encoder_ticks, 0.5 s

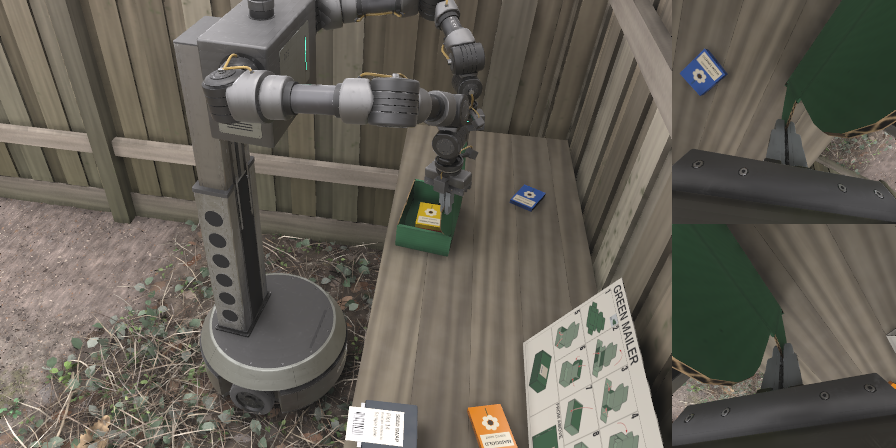R joints 100 7 -121 85 -61 8 -80, 574 -95 993, 8 -1 -100, 92 -37 7, 2. L joints 99 22 -119 90 -63 5 -92, 578 202 993, 8 0 -100, -94 -34 -7, 2. Torso joints 840. Base. Camera 628 -1322 1948, -21 73 -65, 96 28 1
3188,2126,676,3010,1354,2144,1140,2,3180,2299,697,3072,1330,2103,998,2,840,0,0,2048

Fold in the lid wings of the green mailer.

3136,2128,778,3054,1267,2057,1681,0,3133,2308,788,3142,1260,2024,1562,0,840,0,0,2048
